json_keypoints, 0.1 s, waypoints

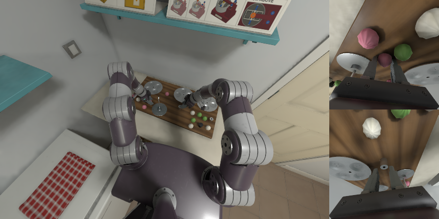R 505 33 87, 9 46 -88, -99 17 -1, 30. L 498 296 35, 20 -35 -92, 87 50 0, 39. Base. Head 18 57. Camera 10 23 765, 51 16 -84, 30 -95 0
{"right": {"points": [494.4, -23.1, 192.4, 529.6, 28.2, 86.8, 480.2, 36.9, 86.4]}, "left": {"points": [474.1, 337.8, 144.6, 523.0, 310.2, 34.6, 472.0, 281.1, 34.9]}, "base": [0.0, 0.0, 0.000], "head": [0.307, 1.000]}

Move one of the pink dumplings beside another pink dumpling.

{"right": {"points": [493.7, -23.3, 192.5, 529.2, 27.6, 86.8, 479.9, 36.6, 86.5]}, "left": {"points": [473.3, 337.9, 144.5, 521.6, 310.1, 34.6, 473.6, 282.0, 34.7]}, "base": [0.1, 0.0, 0.000], "head": [0.304, 1.000]}
